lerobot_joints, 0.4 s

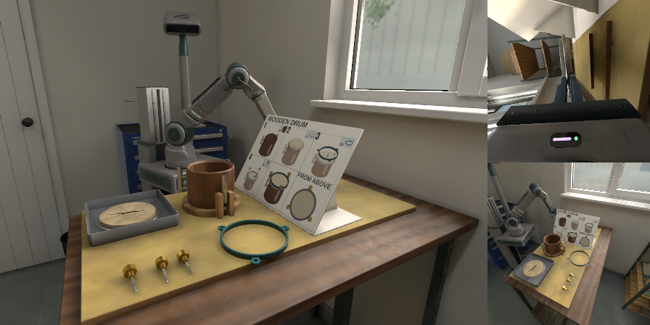R joints -26 43 25 110 -106 89 58, 584 234 980, 86 -49 -16, -13 9 -99, 6. Torso joints 482. Base. Camera 1157 -790 1252, -64 72 -27, 75 66 0
{"j1.pos": -26.4, "j2.pos": 42.6, "j3.pos": 24.8, "j4.pos": 110.5, "j5.pos": -106.2, "j6.pos": 88.7, "j7.pos": 57.7, "grip.pos": 6, "t1.pos": 482.0, "forward.pos": 0.0, "left.pos": 0.0, "turn_left.pos": 0.0}

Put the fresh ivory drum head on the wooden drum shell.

{"j1.pos": -24.7, "j2.pos": 40.0, "j3.pos": 26.3, "j4.pos": 110.1, "j5.pos": -106.0, "j6.pos": 88.2, "j7.pos": 54.6, "grip.pos": 0, "t1.pos": 481.9, "forward.pos": 0.0, "left.pos": 0.0, "turn_left.pos": 0.0}
